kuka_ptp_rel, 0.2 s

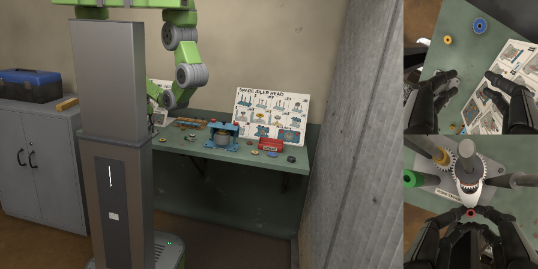R joints -54 -33 65 67 139 119 -101, 285 76 58, 3 1 -100, 41 -91 0, 8, tips 18 -12 145, 18 12 145, -18 6 145, -18 -4 145. L joints 20 -32 77 69 118 150 -57, 409 317 170, 0 0 -100, 90 43 0, 50, tips 18 33 146, 18 -33 146, -18 -32 146, -18 33 146. Torso joints 803. Base. Camera -1030 -613 626, 89 25 -37, 28 -96 4

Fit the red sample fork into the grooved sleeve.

R: PTP_REL {A1 0.45, A2 1.20, A3 -0.37, A4 -0.95, A5 0.12, A6 -0.18, A7 -0.34}
R: GRIP(0.0)
L: GRIP(49.9)
